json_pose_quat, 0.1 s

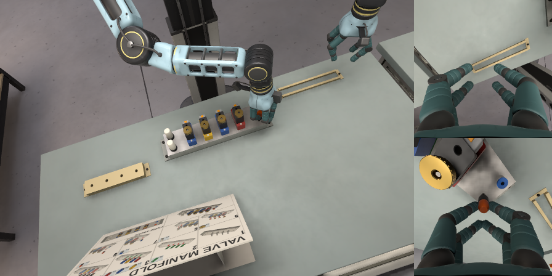R 481 93 83, 11 11 -99, -70 71 0, 12, tips 19 -13 131, 19 15 131, -19 4 128, -19 -7 129. L 414 360 171, 0 0 -100, -45 -89 0, 35, tips 18 26 131, 19 -26 131, -19 -26 131, -19 26 131. Base. Camera 834 -110 763, -45 1 -89, 29 95 -14
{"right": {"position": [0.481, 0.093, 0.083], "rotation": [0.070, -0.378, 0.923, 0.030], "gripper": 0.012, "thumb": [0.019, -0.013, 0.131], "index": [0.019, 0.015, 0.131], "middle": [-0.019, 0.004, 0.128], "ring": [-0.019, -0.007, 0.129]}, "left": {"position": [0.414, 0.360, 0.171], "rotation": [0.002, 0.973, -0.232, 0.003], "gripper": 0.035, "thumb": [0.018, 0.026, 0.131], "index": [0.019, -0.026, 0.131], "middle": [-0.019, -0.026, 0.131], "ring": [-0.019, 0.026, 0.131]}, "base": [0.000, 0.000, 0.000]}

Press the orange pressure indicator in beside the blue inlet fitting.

{"right": {"position": [0.480, 0.092, 0.078], "rotation": [0.067, -0.378, 0.923, 0.033], "gripper": 0.000, "thumb": [0.019, 0.000, 0.126], "index": [0.018, -0.006, 0.121], "middle": [-0.019, -0.007, 0.123], "ring": [-0.019, 0.004, 0.123]}, "left": {"rotation": [0.001, 0.973, -0.232, 0.003], "ring": [-0.019, 0.025, 0.131]}}
